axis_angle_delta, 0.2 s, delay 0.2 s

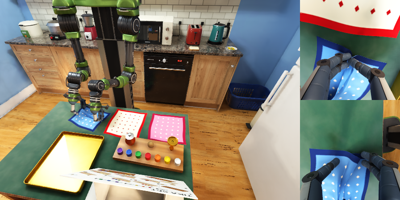R 460 -84 821, -5 0 -100, -99 10 5, 52, tips 0 -34 145, 12 35 146, -12 35 147. L 520 90 814, -1 0 -100, 100 1 -1, 0, tips 0 4 141, 12 -6 144, -12 -8 144. Base. Camera 1140 531 1534, -77 -12 -63, -16 99 0

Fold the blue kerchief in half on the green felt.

right position: 0.7 -0.1 0.0; gripper: 4.1; thumb: 0.0 0.4 0.0; index: 0.0 -0.5 0.1; middle: 0.0 -0.5 0.1
left position: 0.0 0.0 -0.1; thumb: 0.0 -1.6 -0.9; index: 0.0 1.3 -0.6; middle: 0.0 1.5 -0.7
base: 0.0 0.0 0.0
